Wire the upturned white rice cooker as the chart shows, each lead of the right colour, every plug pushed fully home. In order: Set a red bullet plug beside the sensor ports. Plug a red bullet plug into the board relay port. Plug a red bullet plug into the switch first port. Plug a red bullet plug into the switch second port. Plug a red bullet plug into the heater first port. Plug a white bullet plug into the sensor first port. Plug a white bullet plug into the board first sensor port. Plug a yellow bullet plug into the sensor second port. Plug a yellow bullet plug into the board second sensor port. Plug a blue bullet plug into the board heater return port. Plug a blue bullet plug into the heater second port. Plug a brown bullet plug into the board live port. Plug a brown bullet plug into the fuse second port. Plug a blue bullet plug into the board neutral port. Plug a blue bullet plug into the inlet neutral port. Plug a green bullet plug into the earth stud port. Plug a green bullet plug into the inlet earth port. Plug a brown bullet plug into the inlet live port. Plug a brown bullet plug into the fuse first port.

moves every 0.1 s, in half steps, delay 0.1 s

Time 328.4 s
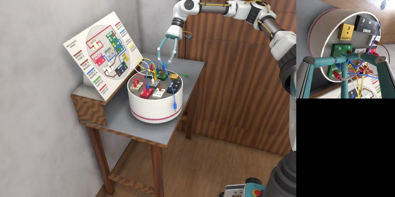C538 R513647511465577447447437443004t500496696i510504698m490502698e630596538

Rm517498494
Ri483496494m518497493
R503498497501500503500t500504499i482496493m519497493
R504500495504500506500
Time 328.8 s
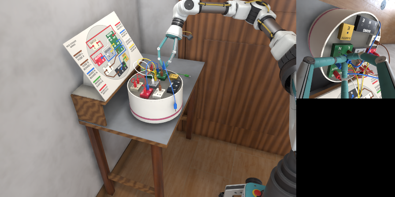C538 R513647511465577447447437443004t500496696i510504698m491502698e630596538

R504502495506500506500
R504502495t500503499m520497493
R503504497
R503506499m519497493
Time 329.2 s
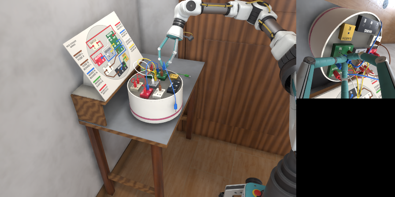C538 R513647510463578449448437442004t500496696i510504698m491503698e632597538

R503508499i481496493
R503508499t500502499
R501506498
R501504498
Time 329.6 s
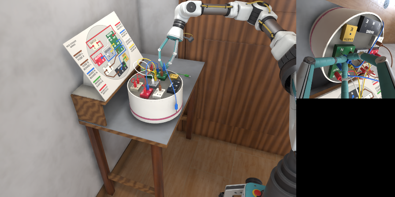C538 R514649511463578449448437442004t500496696i510504698m491503698e632597538

R499502496i482496493
hold
hold
R501500496t500501500m520497493
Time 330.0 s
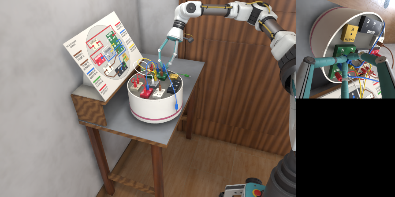C538 R513650511463578449448437442004t500496696i510504698m491503698e632598538

Ri481495493
hold
Ri481496493
hold
